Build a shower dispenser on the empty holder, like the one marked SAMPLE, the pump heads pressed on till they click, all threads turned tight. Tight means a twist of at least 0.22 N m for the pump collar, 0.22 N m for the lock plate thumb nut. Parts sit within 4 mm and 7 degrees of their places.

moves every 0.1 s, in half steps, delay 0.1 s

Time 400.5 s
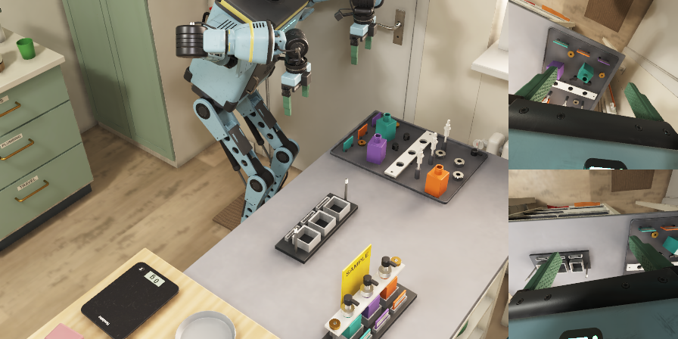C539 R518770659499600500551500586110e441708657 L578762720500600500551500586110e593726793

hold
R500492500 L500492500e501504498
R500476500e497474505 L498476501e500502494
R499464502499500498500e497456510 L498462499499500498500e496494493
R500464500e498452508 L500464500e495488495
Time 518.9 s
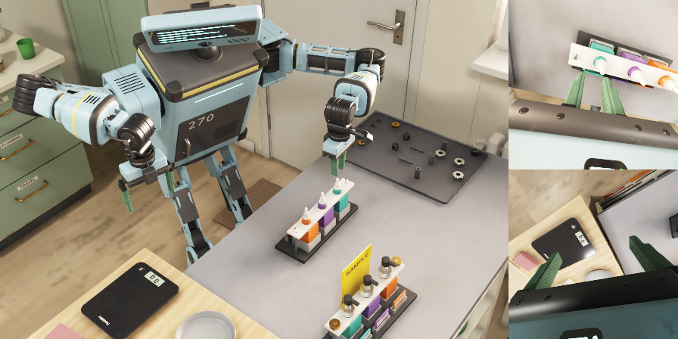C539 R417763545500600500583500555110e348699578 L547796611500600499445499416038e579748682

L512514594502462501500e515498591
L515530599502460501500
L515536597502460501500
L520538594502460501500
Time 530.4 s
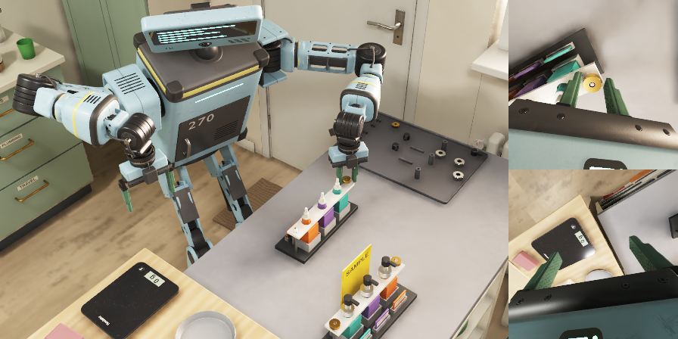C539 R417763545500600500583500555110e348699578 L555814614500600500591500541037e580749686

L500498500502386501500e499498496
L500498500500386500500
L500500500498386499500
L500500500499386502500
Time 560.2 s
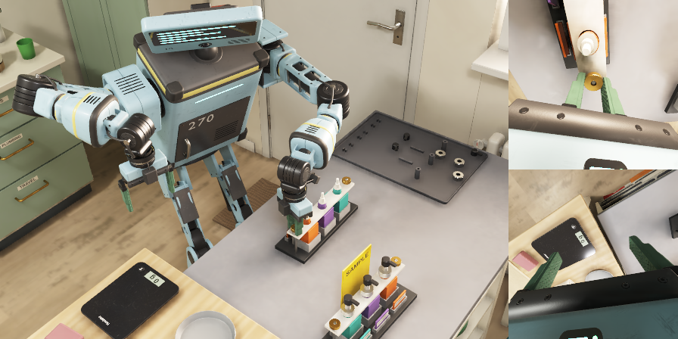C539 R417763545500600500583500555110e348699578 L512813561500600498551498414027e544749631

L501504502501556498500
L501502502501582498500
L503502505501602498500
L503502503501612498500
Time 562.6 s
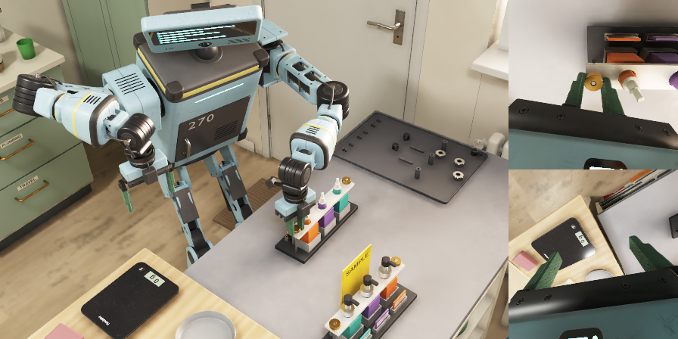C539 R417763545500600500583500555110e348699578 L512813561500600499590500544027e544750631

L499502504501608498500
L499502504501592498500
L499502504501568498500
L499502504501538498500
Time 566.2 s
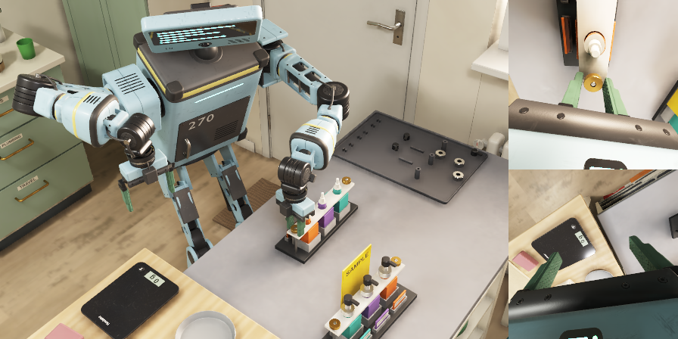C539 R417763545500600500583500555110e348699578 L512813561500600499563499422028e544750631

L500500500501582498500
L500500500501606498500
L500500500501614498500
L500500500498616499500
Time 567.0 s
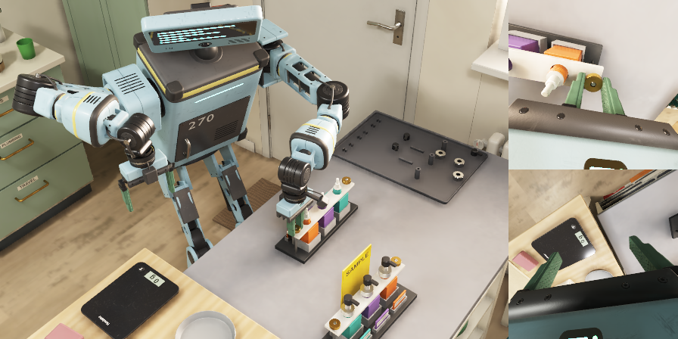C539 R417763545500600500583500555110e348699578 L512813561500600499420499439027e544750631

L500500500501618498500
L500500500501616498500
L500500500499616498500
L500500500499616498500
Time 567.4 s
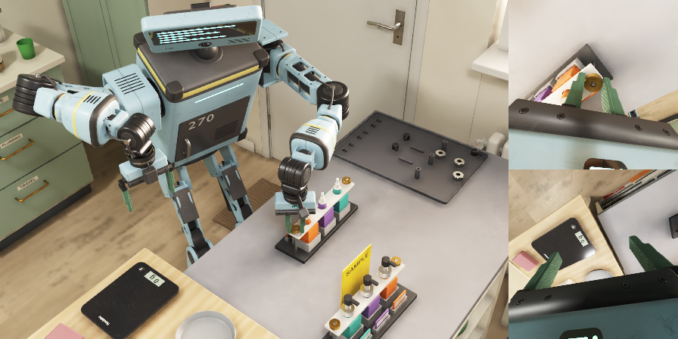C539 R417763545500600500583500555110e348699578 L512814561500600499403500523027e544750631

L500500500501616498500
L500500500501618498500
L500500500499618498500
L500500500499616498500
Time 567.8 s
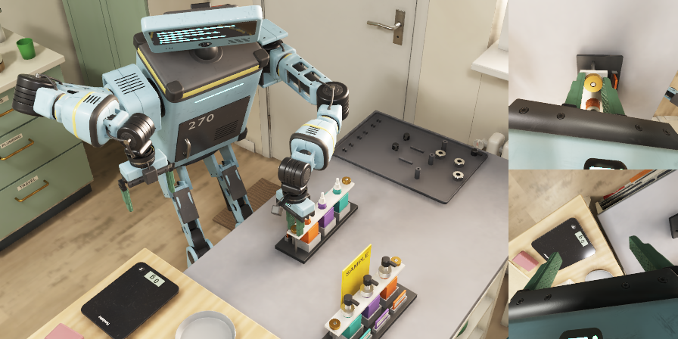C539 R417763545500600500583500555110e348699578 L512814561500600499456501590027e544750631

L500500500499616498500
L500500500498616499500
L500500500500618500500
L500500500501618498500
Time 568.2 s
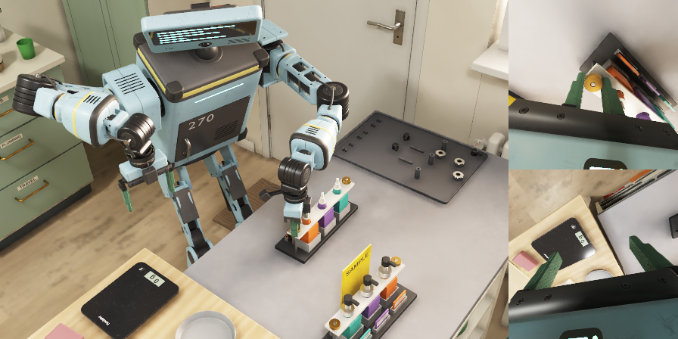C539 R417763545500600500583500555110e348699578 L512814561500600499530501595027e544750631

L500500500499616498500
L500500500499616498500
L500500500501616498500
L500500500501612498500
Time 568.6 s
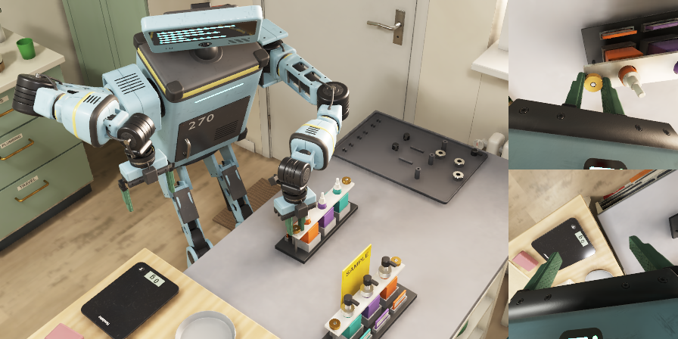C539 R417763545500600500583500555110e348699578 L512814561500600499593500537027e544750631

L500500500501596498500e498492499
L500500500501572498500
L500500500501538498500
L500500500500512500500
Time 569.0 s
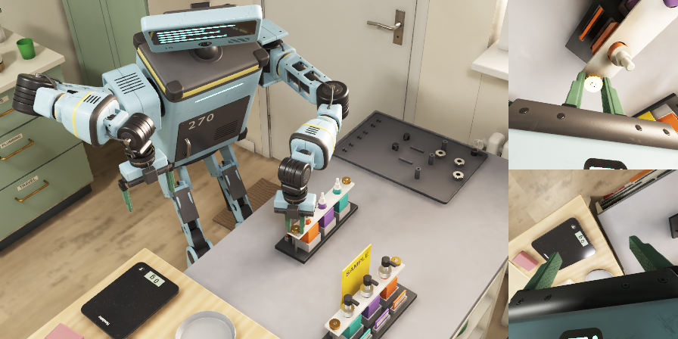C539 R417763545500600500583500555110e348699578 L512814561500600499597500475027e544750631

hold
hold
L500500500500474500510
L500500500500444500509
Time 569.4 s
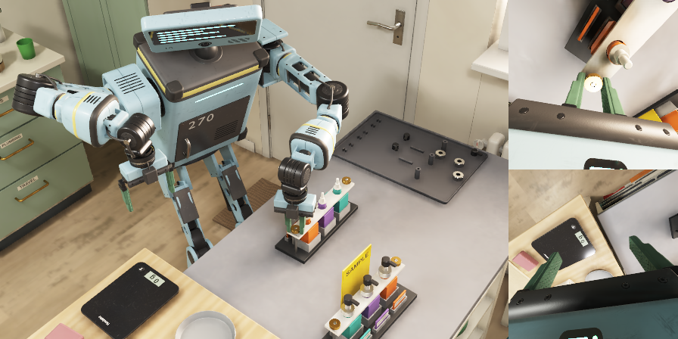C539 R417763545500600500583500555110e348699578 L512814561500600499598500480027e544750631

L500500500500414500500
L500500500499394502500
L500500500499386502500
L500500500499384502500
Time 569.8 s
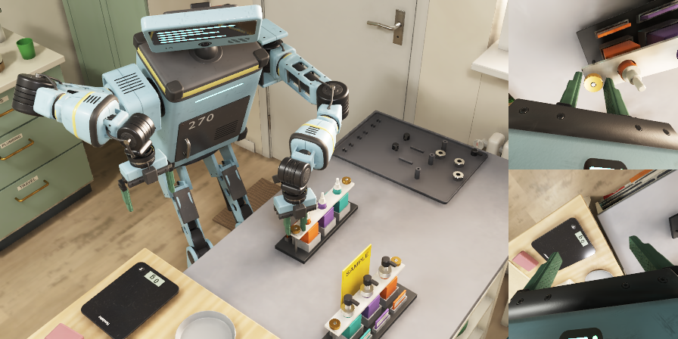C539 R417763545500600500583500555110e348699578 L512814561500600499586501552036e544750631

L500500500502382501500
L500500500501382502500
L500500500499384502500
L502500501500384500500
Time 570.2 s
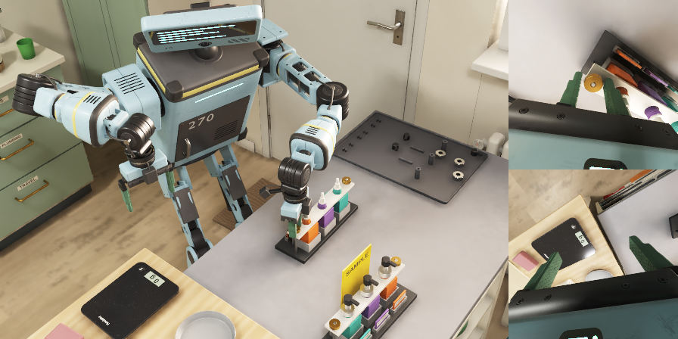C539 R417763545500600500583500555110e348699578 L512814561500600499525501597036e544750631

L500500500500384500500e499494498
L498500499499384502500
L500500500499384502500
L500500500501384502500
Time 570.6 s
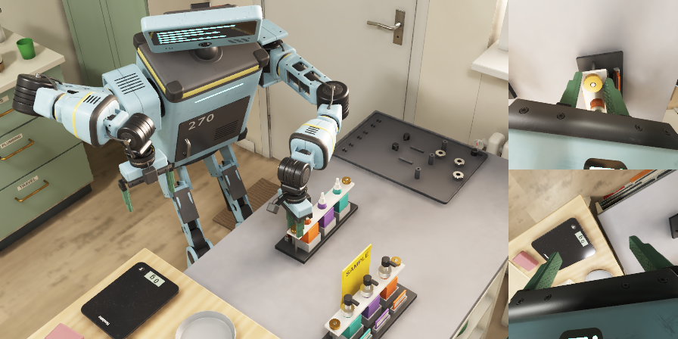C539 R417763545500600500583500555110e348699578 L512814561500600499433501574036e544750631

L500500500501382502500
L500500500499384502500
L500500500500384500500
L500500500500384500500
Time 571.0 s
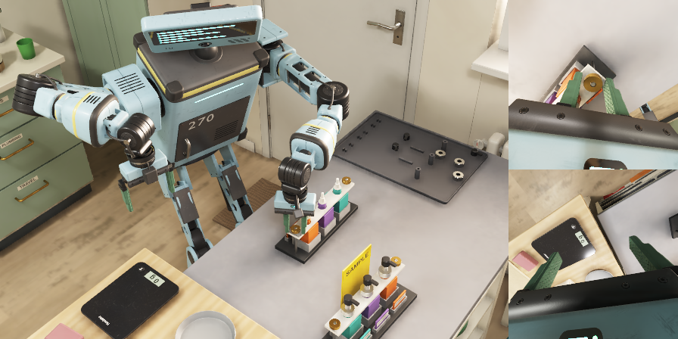C539 R417763545500600500583500555110e348699578 L512814561500600499400500496036e544750631

L500500500499382502500e502494501
L500500500501382502500
L502500501501384502500
L500500500499384502500
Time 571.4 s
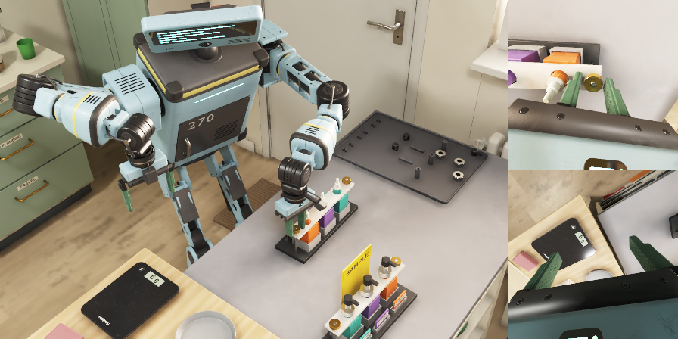C539 R417763545500600500583500555110e348699578 L512814561500600499440499420036e544750631

L500500500500384500500
L500500500501384502500
L500500500501384502500
L500500500502386501500
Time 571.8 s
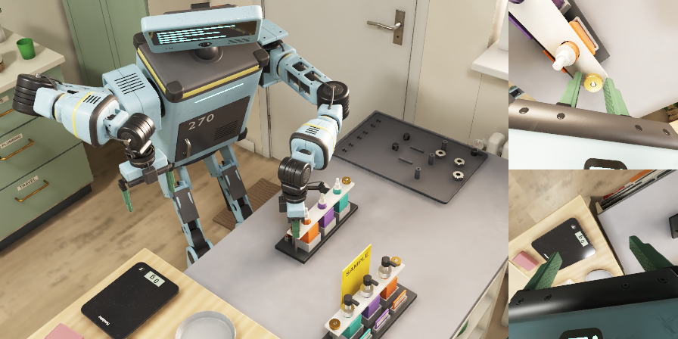C539 R417763545500600500583500555110e348699578 L512814561500600499523499403036e544750631

L500500500500406500500
L500500500500434500464
L500500500500488500500
L500500500500542500500
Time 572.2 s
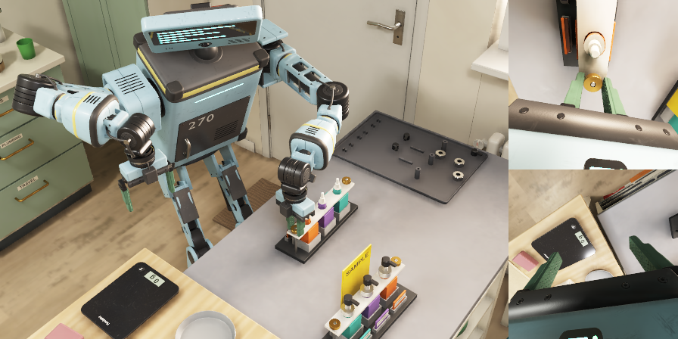C539 R417763545500600500583500555110e348699578 L512814561501600499566499425028e544750631

L500500500500582500500
L500500500500606500500
L500500500499616498500
L500500500499616498500
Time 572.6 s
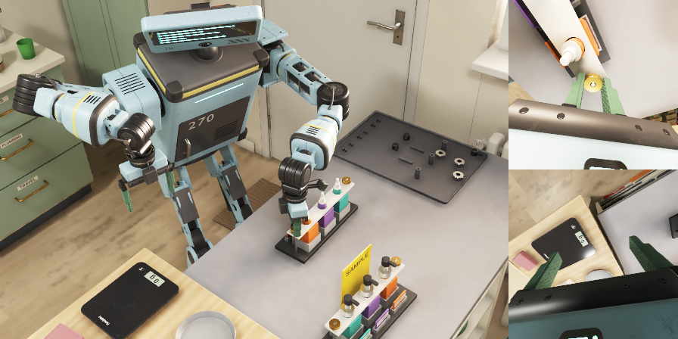C539 R417763545500600500583500555110e348699578 L512814561500600499496499400027e544750631

L500500500499616498500
L500500500498616499500
L500500500501618498500e498492499
L500500500501618498500
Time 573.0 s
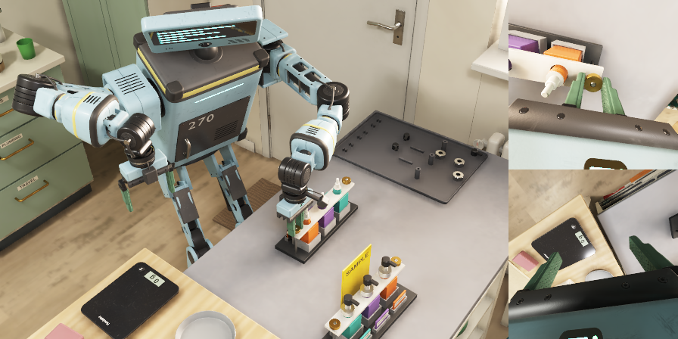C539 R417763545500600500583500555110e348699578 L512814561500600499428499431027e544751631

L500500500498616499500
L500500500498616499500
L500500500499616498500
L500500500501616498500
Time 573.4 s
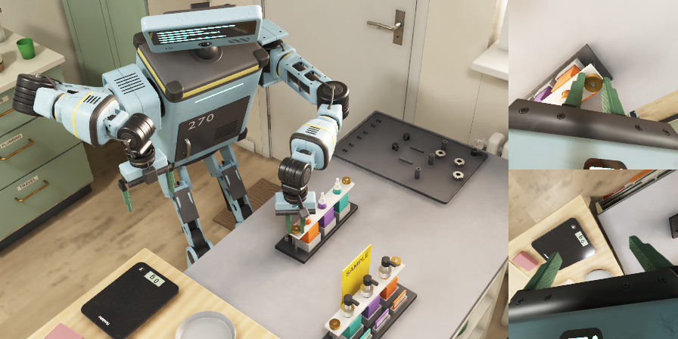C539 R417763545500600500583500555110e348699578 L512814561500600499403500522027e544750631

L500500500501618498500
L500500500499618498500
L500500500499616498500
L500500500499616498500
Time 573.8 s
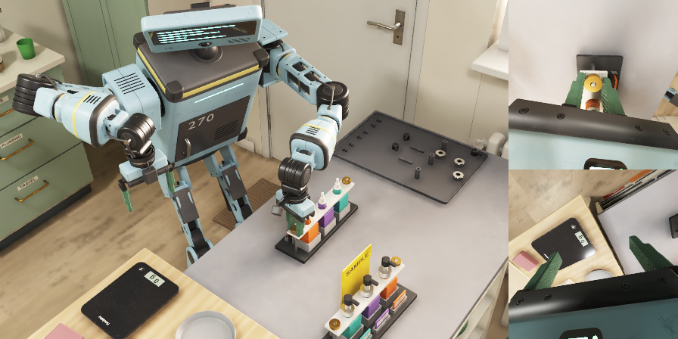C539 R417763545500600500583500555110e348699578 L512814561500600499455501589027e544750631

L502500501499618498500
L502500501499618498500
L500500500499616498500
L500500500499616498500
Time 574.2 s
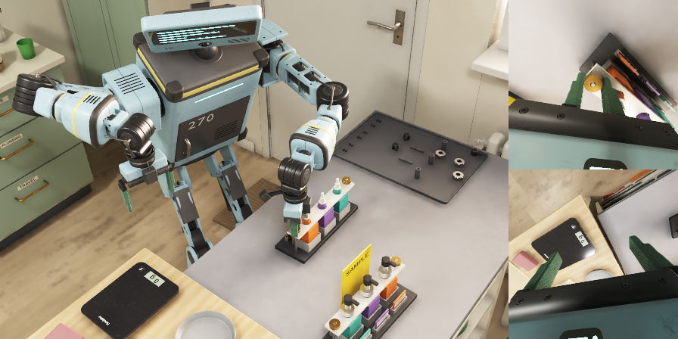C539 R417763545500600500583500555110e348699578 L512814561500600499530501595027e544750631

L500500500500616500500
L500500500500616500500
L500500500499616498500
L500500500499614498500
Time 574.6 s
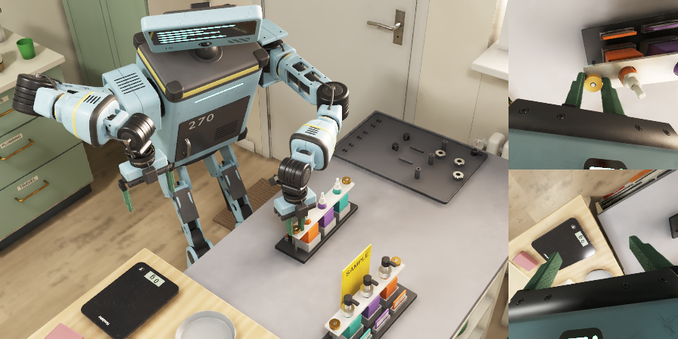C539 R417763545500600500583500555110e348699578 L512814561500600499596500528027e544750631

L500500500501596498500
L500500500501570498500
L500500500501538498500
L500500500500514500500
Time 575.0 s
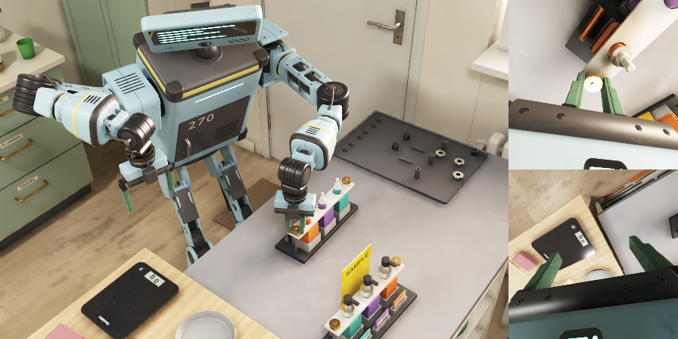C539 R417763545500600500583500555110e348699578 L512814561500600499597500474027e544750631

hold
hold
L500500500500472500510
L500500500500442500509
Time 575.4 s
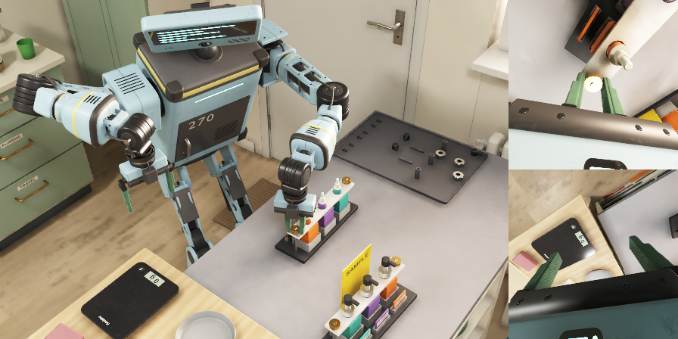C539 R417763545500600500583500555110e348699578 L512814561500600499598500481034e544750631

L500500500500416500500e499494498
L500500500499396502500
L500500500499386502500
L500500500501382502500
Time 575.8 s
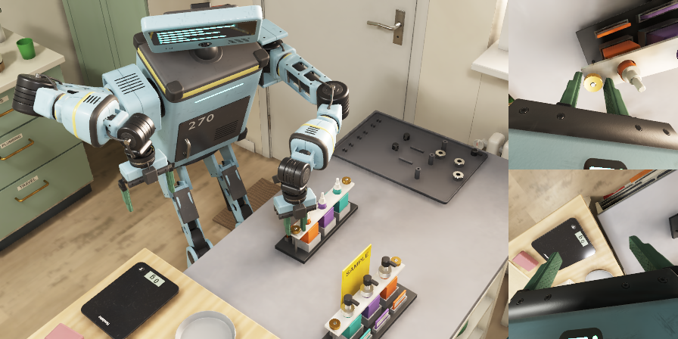C539 R417763545500600500583500555110e348699578 L512814561500600499586500552036e544750631

L500500500501382502500
L500500500499384502500
L500500500500384500500
L500500500500384500500
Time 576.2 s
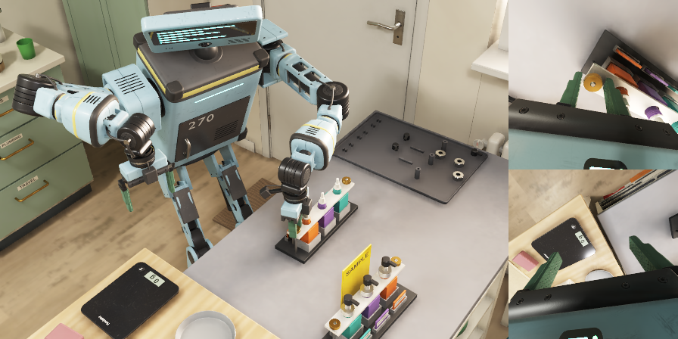C539 R417763545500600500583500555110e348699578 L512814561500600499514501599036e544750631

L500500500499384502500
L500500500499384502500e500494500
L500500500501384502500
L501500498499384502500
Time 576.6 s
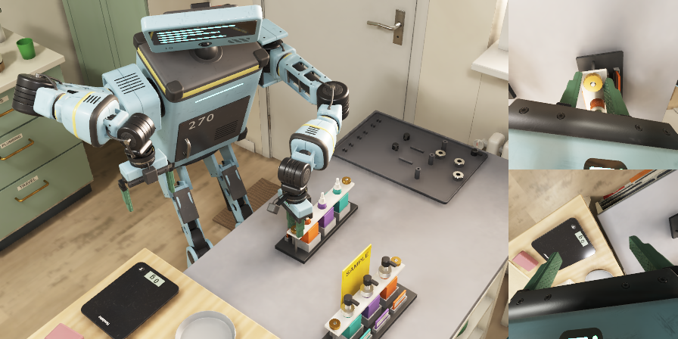C539 R417763545500600500583500555110e348699578 L512814561500600499442501581036e544750631

L500502500499382502500
L500500500499382502500
L500500500501384502500
L500500500502384501500
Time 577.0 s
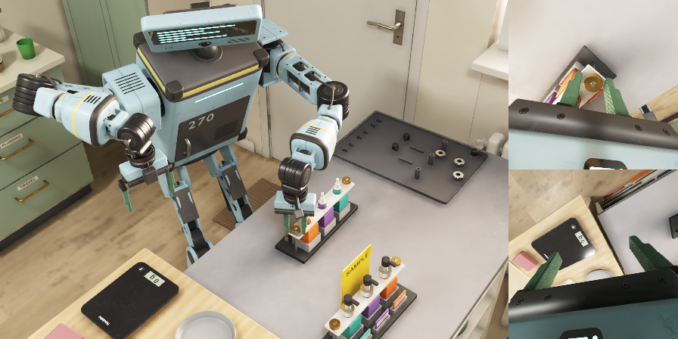C539 R417763545500600500583500555110e348699578 L512814561500600499400500496036e544750631

L500500500500384500500
L500500500500384500500
L500500500499384502500
L500500500501384502500e499494498
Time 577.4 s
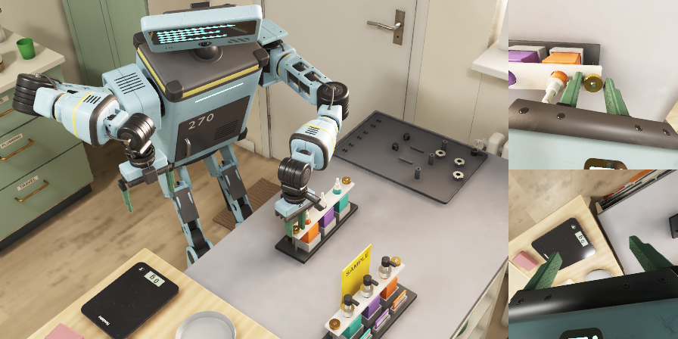C539 R417763545500600500583500555110e348699578 L512814561500600498439499420036e544751631

L500500500501384502500
L500498500499382502500
L498500499499382502500
L500500500502388501500
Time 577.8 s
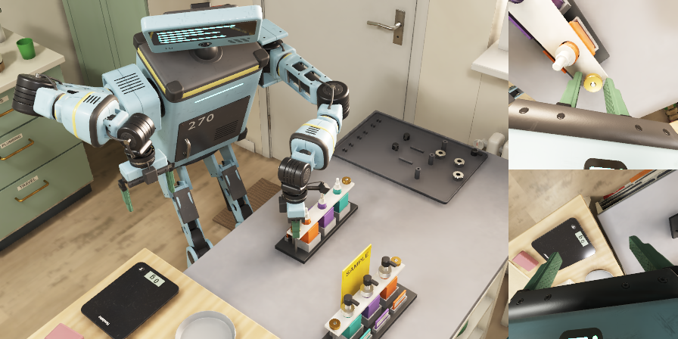C539 R417763545500600500583500555110e348699578 L512814561500600498523498403036e544750631

L500500500502406501500
L500500500500434500464
L500500500500488500500
L500500500500542500500
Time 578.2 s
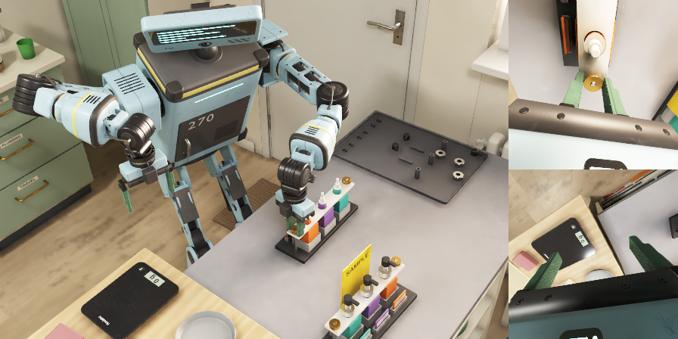C539 R417763545500600500583500555110e348699578 L512814561501600499566499425028e544750631

L500500500500582500500
L500500500498606499500
L500500500499616498500
L500500500499616498500
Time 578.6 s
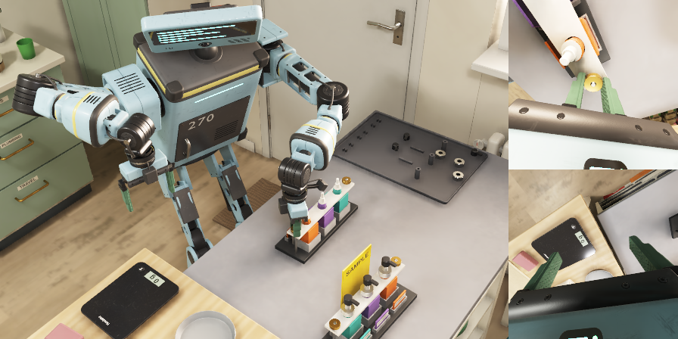C539 R417763545500600500583500555110e348699578 L512814561500600499507499400027e544750631

L500500500499616498500
L500500500499618498500
L500500500499618498500
L500500500500616500500
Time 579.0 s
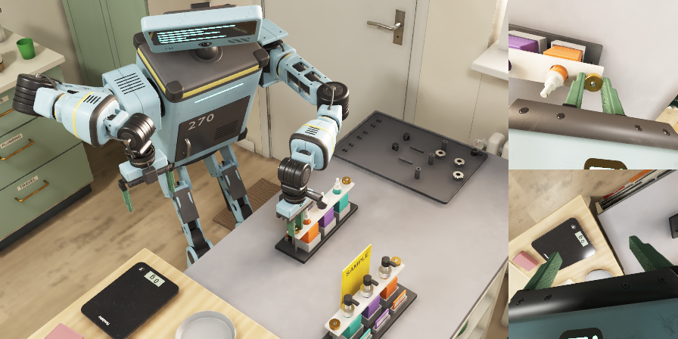C539 R417763545500600500583500555110e348699578 L512814561500600499420499440027e544750631

L500500500500616500500
L500500500499616498500
L500500500499616498500
L500500500501618498500
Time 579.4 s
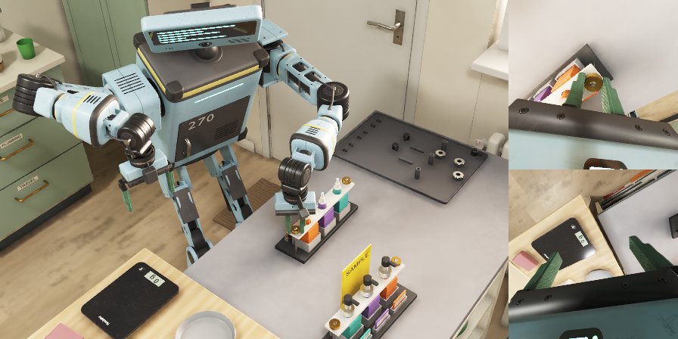C539 R417763545500600500583500555110e348699578 L512814561500600499403500522027e544751631

L500500500501618498500
L500500500499616498500
L500500500499616498500
L500500500499618498500
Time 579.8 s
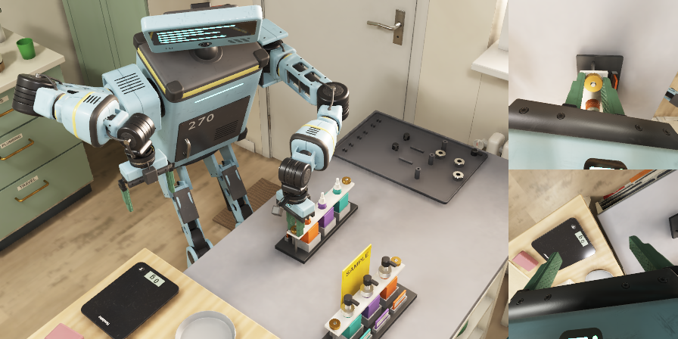C539 R417763545500600500583500555110e348699578 L512814561500600499446501584027e544751631

L500500500499616498500e499492498
L500500500499616498500
L500500500499618498500
L500500500498618499500
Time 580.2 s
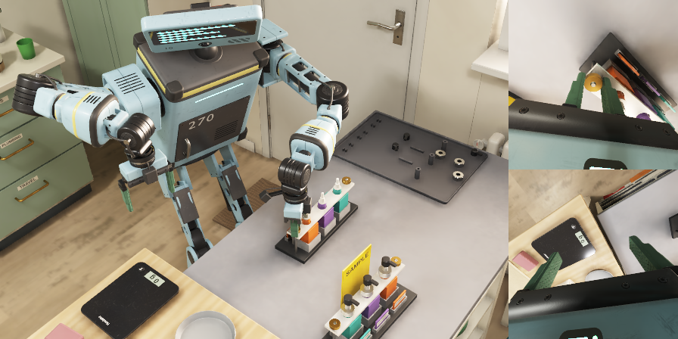C539 R417763545500600500583500555110e348699578 L512814561500600499541501591027e544750631

L500500500498616499500
L500500500499616498500
L500500500499616498500
L500500500501612498500
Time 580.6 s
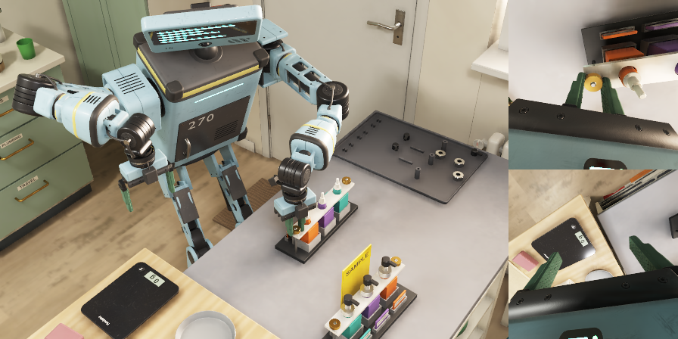C539 R417763545500600500583500555110e348699578 L512814561500600498596500527027e544750631

L500500500501594498500
L500500500501572498500
L500500500501540498500
hold
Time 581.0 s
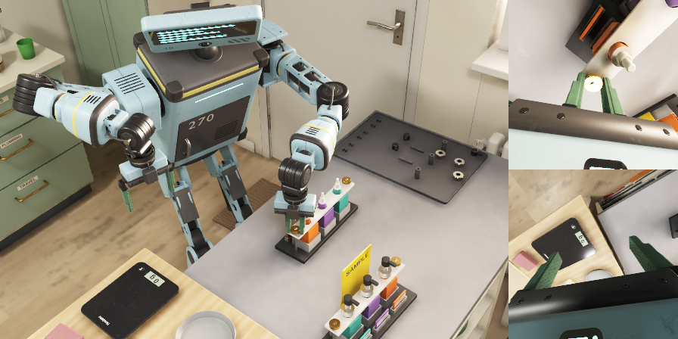C539 R417763545500600500583500555110e348699578 L512814561500600499597500474027e544750631

hold
L500500500500474500510
L500500500500444500500
L500500500500414500500
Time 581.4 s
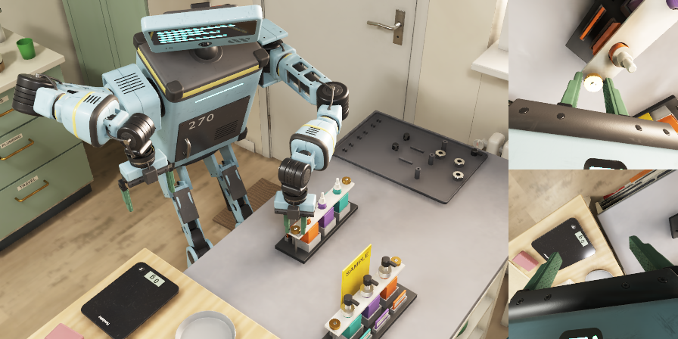C539 R417763545500600500583500555110e348699578 L512814561500600499599500487037e544750631

L500500500500394500500
L500500500500386500500
L500500500501384502500e500494500
L500500500501384502500
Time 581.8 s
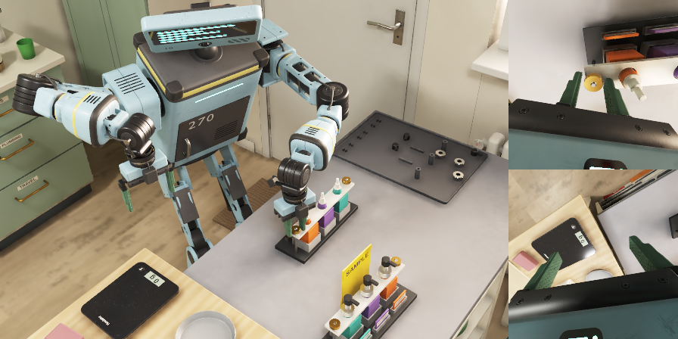C539 R417763545500600500583500555110e348699578 L512814561500600499572501569037e544750631

L500500500499382502500
L499500502499382502500
L502500501499384502500
L500500500499384502500
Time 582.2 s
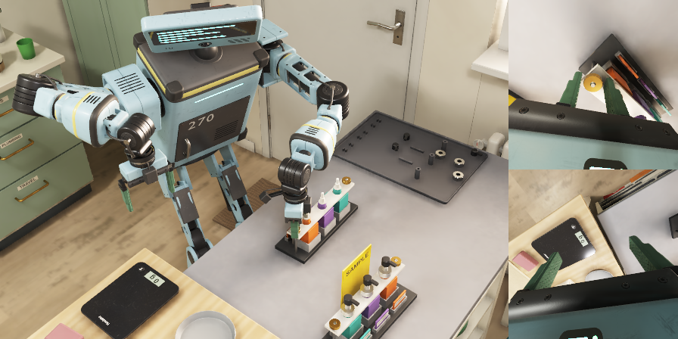C539 R417763545500600500583500555110e348699578 L512814561500600499492501600037e544750631

L500500500501384502500
L500500500501384502500
L500500500500384500500
L500500500500384500500
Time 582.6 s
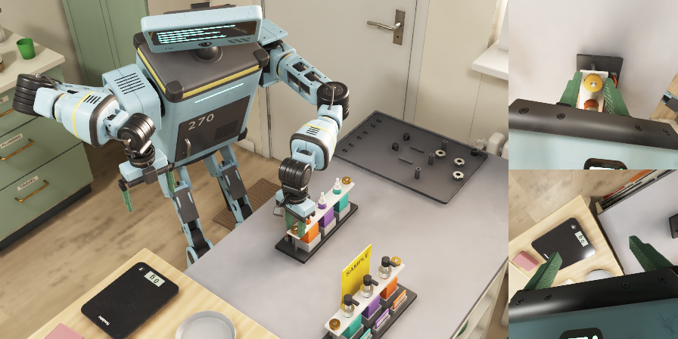C539 R417763545500600500583500555110e348699578 L512814561500600499419501558037e544750631

L500500500499382502500
L500500500501382502500
L500500500501384502500e499494498
L500500500500384500500
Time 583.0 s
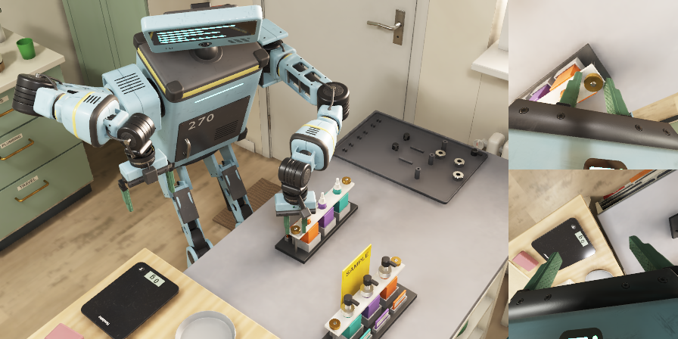C539 R417763545500600500583500555110e348699578 L512814561500600499403499474037e544750631

L500500500500384500500
L500500500499384502500
L500500500501384502500
L500500500501384502500
